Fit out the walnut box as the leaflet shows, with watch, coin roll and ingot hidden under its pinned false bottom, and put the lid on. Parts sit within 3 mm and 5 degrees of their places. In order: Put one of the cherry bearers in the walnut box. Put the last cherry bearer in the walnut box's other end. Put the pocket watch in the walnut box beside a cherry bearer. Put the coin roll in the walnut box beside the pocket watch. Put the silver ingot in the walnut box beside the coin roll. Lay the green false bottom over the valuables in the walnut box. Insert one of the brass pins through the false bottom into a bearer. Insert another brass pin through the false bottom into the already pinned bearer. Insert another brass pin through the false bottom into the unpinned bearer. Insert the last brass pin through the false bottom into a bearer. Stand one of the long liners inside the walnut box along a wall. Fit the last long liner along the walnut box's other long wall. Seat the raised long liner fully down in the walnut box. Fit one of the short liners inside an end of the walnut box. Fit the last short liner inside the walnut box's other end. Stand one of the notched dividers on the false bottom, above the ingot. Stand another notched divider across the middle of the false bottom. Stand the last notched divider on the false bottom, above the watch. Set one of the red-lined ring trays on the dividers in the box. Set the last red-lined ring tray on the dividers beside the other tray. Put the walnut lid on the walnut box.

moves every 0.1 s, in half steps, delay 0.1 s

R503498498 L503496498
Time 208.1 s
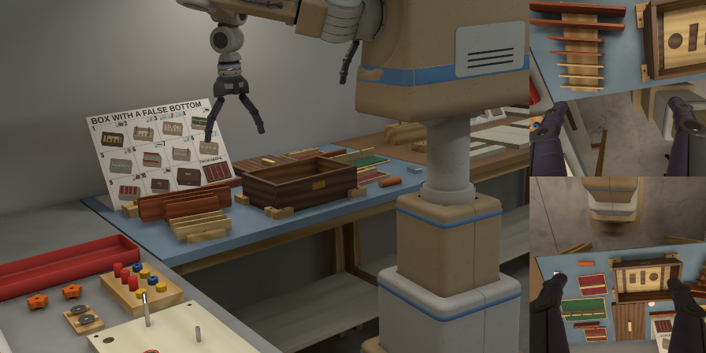C515 R566552664500600500411500455126t500426646i500574647e616476683 L478579638500600500589500545126t500575646i500426647e471490589

B501500503
B502501510
R504498500 B503502520
B505503531
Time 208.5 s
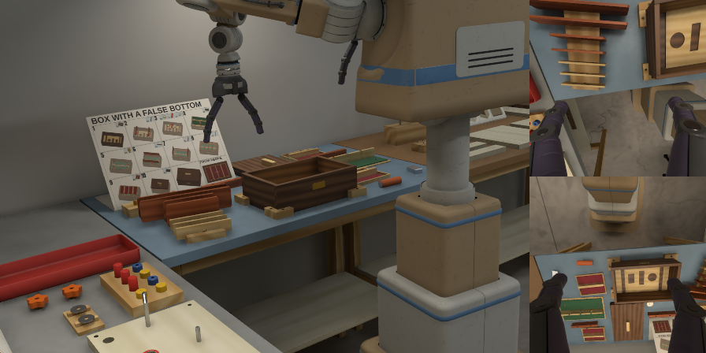C515 R564552663500600500412500452126t500426646i500574647e613476683 L477579634500600500588500548126t500575646i500426647e471490585

B507504541
B509505549
B510506557
B512507566
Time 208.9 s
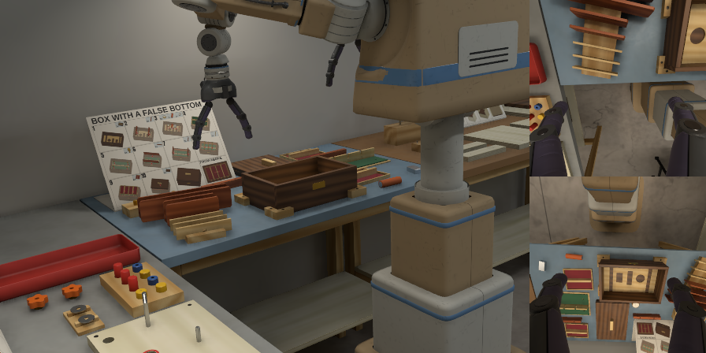C515 R552552659500600500420500440126t500426646i500574647e597476686 L470579617500600500580500560126t500575646i500426647e472490567

B512507570
B513508575
B514508579
B513508578
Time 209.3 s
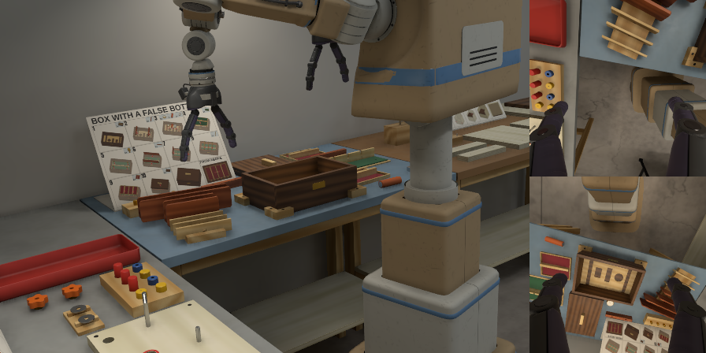C515 R538552650500600500433500426126t500426646i500574647e580476686 L465579593500600500567500574126t500575646i500426647e476490548

B514509580
B514508577
B513507574
B512508571
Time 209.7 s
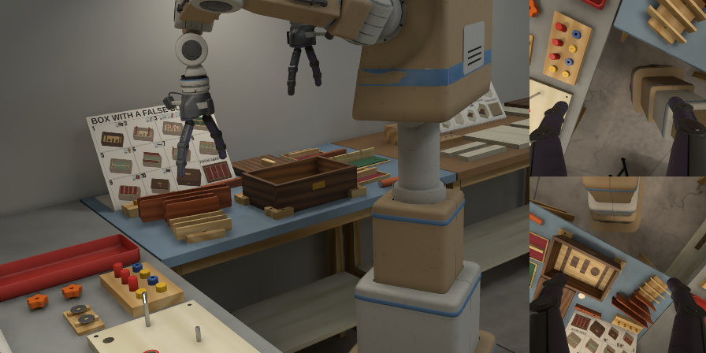C515 R521552634500600500456500410126t500426646i500574647e550476679 L467579560500600500544500590126t500575646i500426647e491490516

B511507564
B510506557
B509505550
B507504540
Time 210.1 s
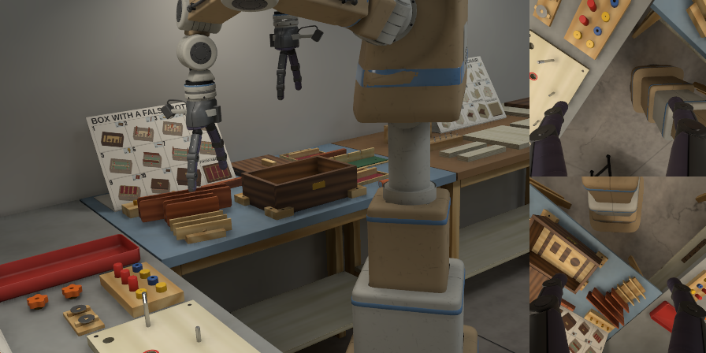C515 R514552622500600500471500404126t500426646i500574647e536476672 L472579540500600501529499596126t500575646i500426647e501490503

B505503532
B504502522
B502501511
hold
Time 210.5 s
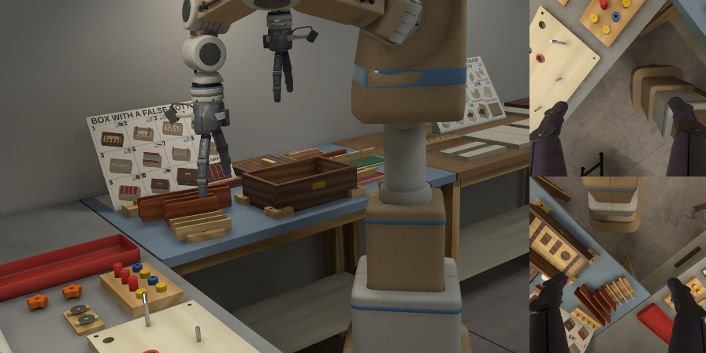C515 R511552616500600500479500402126t500426646i500574647e527476666 L476579530500600500521500598126t500575646i500426647e510490494

hold
hold
hold
R506504515500498500500t500506500i500493500e500496512 L507496508500492500500t500493500i500507500
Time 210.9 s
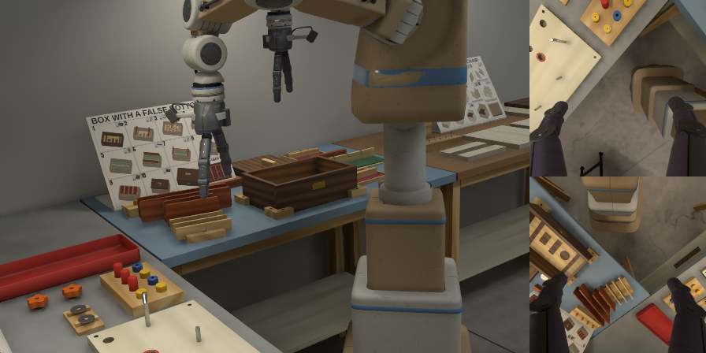C515 R511552616500600500479500402126t500426646i500574647e527476666 L476579530500600500521500598126t500575646i500426647e510490494

R511512535501496502500t500512500i500488500e499490531 L513496518500480500500t500488500i500512500
R515522563501492502500t500511500i500489500e503482554 L521496532500462500500t500489500i500511500
R521530585503488501500t500509499i500490499e507476569 L528494544500448500500t500491500i500511500
R525534596503488501500t500506500i500489500e511476572 L531494551500440500500t500494500i500511500
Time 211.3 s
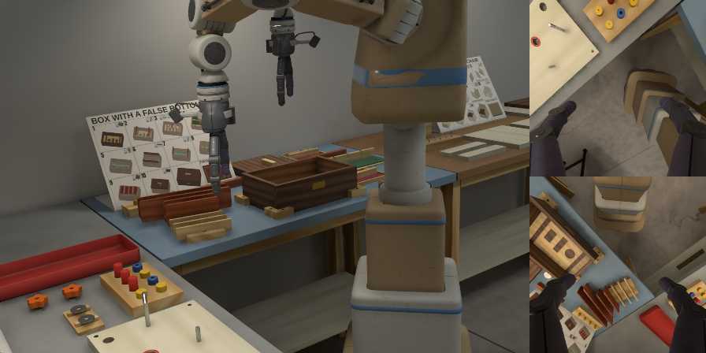C515 R513557628499600502485501401104t500439646i500560647e528472678 L480579536500600500494500600105t500561646i500440647e508490496

R524536599504488502500t500506500i500489500e509490573 L532494553500436500500t500495500i500511500
R524538599503488501500t500506500i500488500e504508576 L533496550500434500500t500495500i500511500
R523538597504486500500t500507500i500489500e504516576 L533494550500434500500t500493500i500511500
R524538599505486501500t500507500i500489500e508520574 L532494553500434500500t500492500i500511500
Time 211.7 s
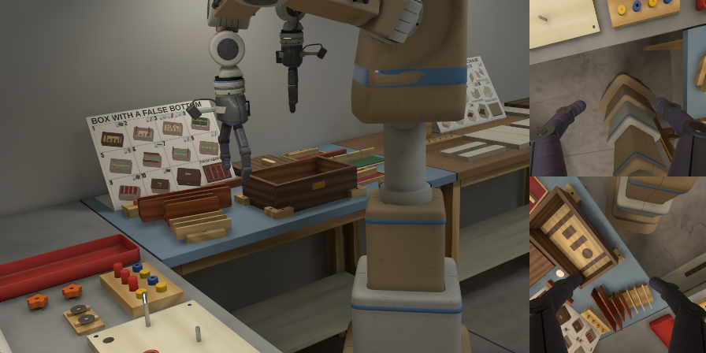C515 R517565647498600503493503400085t500446646i500547647e530471691 L485579546500600500453500588086t500555646i500452647e505489500

R526538598505488501500t500508500i500488500e510522575 L534496552500436500500t500492500i500511500
R526538598504488502500t500508500i500488500e516524576 L535494554500434500500t500492500i500512500
R524538599504486502500t500508500i500488500e521528578 L532494553502434499500t500492500i500512500
R524538599505486501500t500508500i500488500e527532576 L531494551502436499500t500492500i500511500
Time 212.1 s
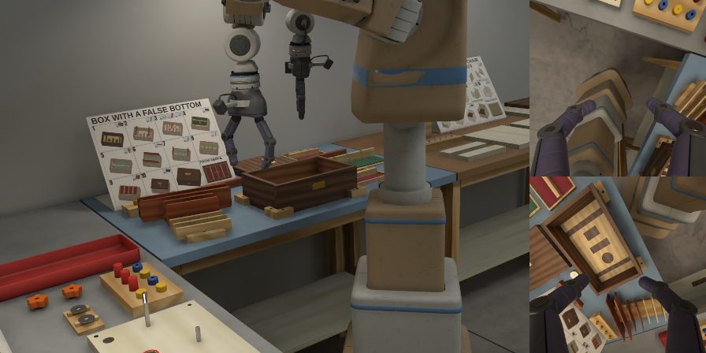C515 R523575671495600506505506400058t500457646i500532647e534477712 L493578559500600500414500551059t500543646i500467647e500487511

R524538599504488500500t500511500i500493500e535536577 L529496548500442500500t500489500i500506500
R524538599505488501500t500512500i500494500 L524496534500456500500t500488500i500504500
R525536596505488501500t500512500i500496500 L515496522502472499500
R525538596505488501500t500502500 L509498508502486499500t500493498i500513496
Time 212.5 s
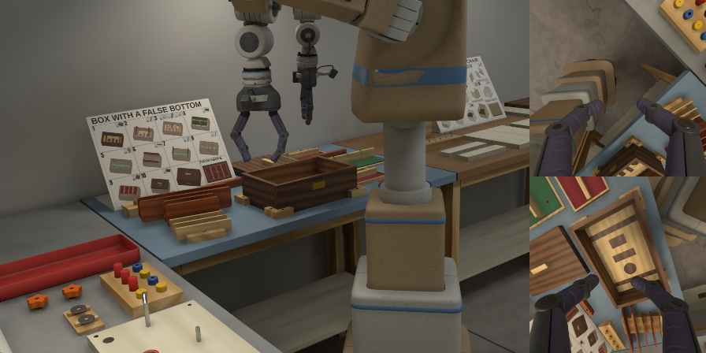C515 R528584693494600508514509401036t500471646i500523647e544486730 L498578567500600500402500520039t500530647i500474647e497486518

R523538597505488501500t500507498i500486496 L504498502500496500500t500496500i500501500
R523536597505486501500t500505500i500499500 L502498499
R523536597505486501500t500508498i500492497
R523538597506488503500t500502501i500506502
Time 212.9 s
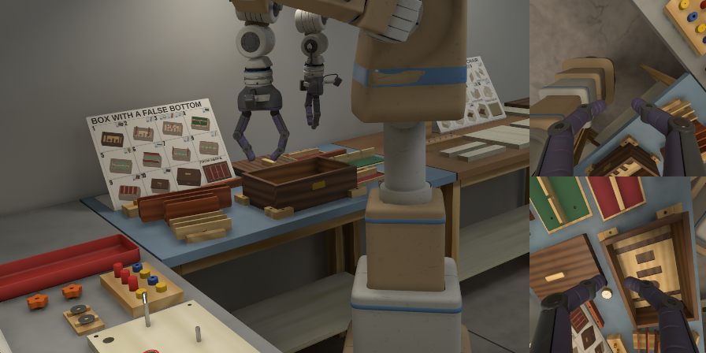C515 R533593714493599510524511404022t500478645i500517645e562496745 L498578567500600500402500518033t500526646i500476647e496486519

R521538594506488503500i500505501e591552538 Li500499500
R521538597505486501500t500499501e593556530
R521536597505486501500e585546520
R522534596508488502500e575534510
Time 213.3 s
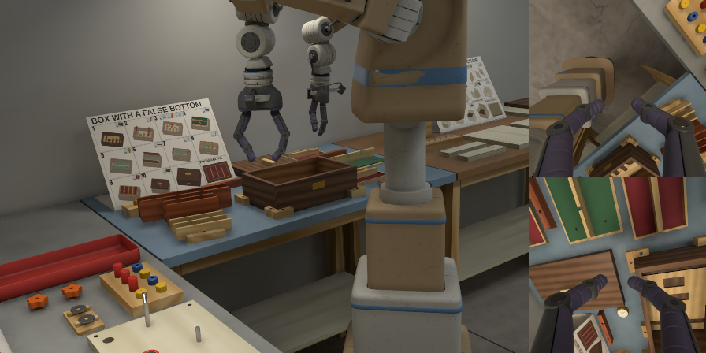C515 R537601733491599512532514406026t500478646i500521646e579505751 L498578567500600500402500518034t500526646i500475647e496486519

R521534594508488502500
R520536595505488501500
R520534595505488501500
R521534597506486503500
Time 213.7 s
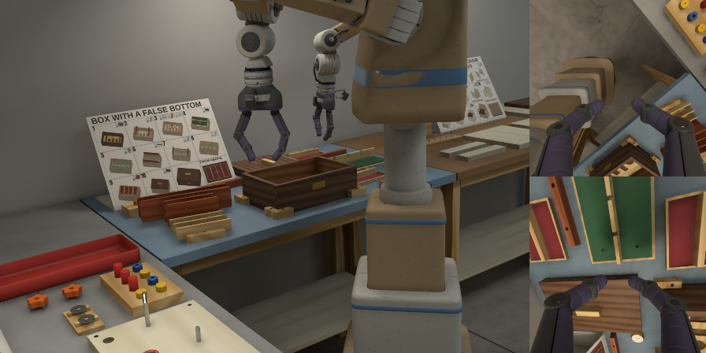C515 R543611757490598515542518411027t500478646i500521646e595512752 L498578567500600500402500518034t500526646i500475647e497486519

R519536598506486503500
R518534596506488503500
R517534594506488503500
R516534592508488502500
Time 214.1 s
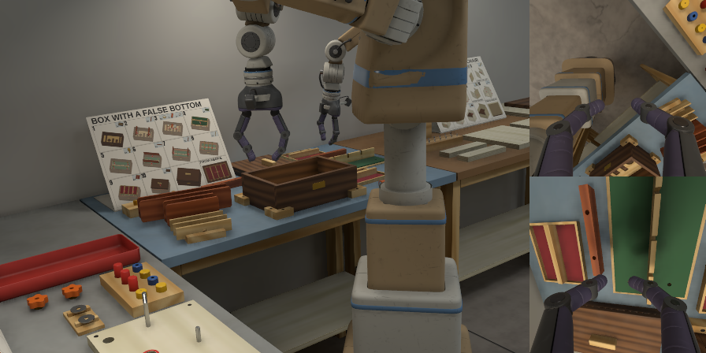C515 R548620779488598517550521416027t500478646i500522646e595514752 L498578567500600500402500518034t500526646i500475647e497486518

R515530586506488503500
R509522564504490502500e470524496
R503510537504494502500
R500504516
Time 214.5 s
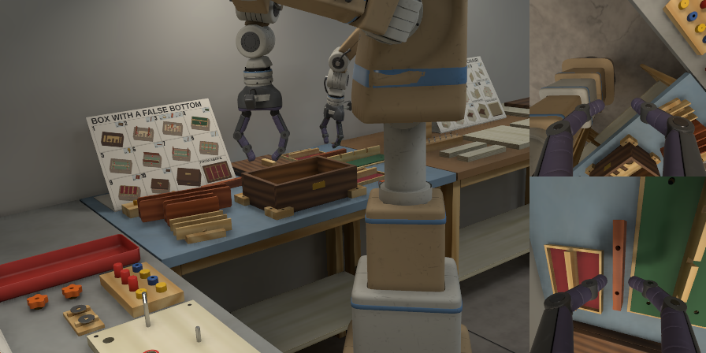C515 R551626794487597519556523420027t500478646i500522646e590518752 L498578567500600500402500518034t500526646i500475647e497486518

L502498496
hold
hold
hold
